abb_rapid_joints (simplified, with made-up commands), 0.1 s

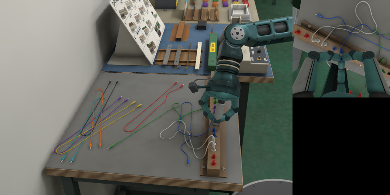R joints -17 -14 101 42 -67 99, 318 149 59, 14 7 -99, -7 -99 -9, 0, tips 0 -8 135, 8 5 135, -7 4 135. Torso joints 833. Base. Camera 349 978 677, 16 -83 -54, -99 -16 -6
MoveAbsJ [-17.1,-14.1,101.4,42.1,-67.2,99.0], v10, fine, tool0;
g_MoveTo 0.4;
Set_thumb [0.0,-8.2,135.1];
Set_index [8.3,4.8,135.1];
Set_middle [-6.6,3.8,135.4];
Set_torso [833.2];
Set_base [0.0,0.0,0.0];

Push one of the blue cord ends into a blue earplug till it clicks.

MoveAbsJ [-18.4,-11.0,98.0,39.9,-69.3,102.7], v150, fine, tool0;
g_MoveTo 0.2;
Set_thumb [0.0,0.9,128.1];
Set_index [-4.7,-4.2,124.0];
Set_middle [5.4,-2.2,125.3];
Set_base [0.1,0.0,0.0];
